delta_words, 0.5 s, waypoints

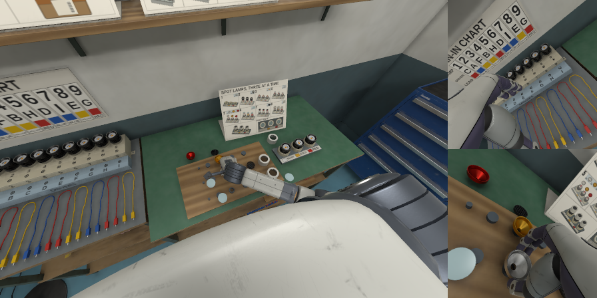R 6 696 346, 0 100 0, -19 0 98, 45, tips 15 16 124, 24 76 125, 6 76 125, -10 41 57, -21 40 52. L -571 345 89, 0 100 0, 37 0 -93, 96, tips 15 12 123, 21 -106 124, 4 -106 125, -13 -107 122, -28 -104 102. Base. Head -22 55. Camera 746, 0 82 57, 100 0 0

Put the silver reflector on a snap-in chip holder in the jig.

R right 56 up 34 away 24 tipaway 0 close 14t500511499i499493499m500495499r500500500l500500500 L right 0 B500500500 E500500
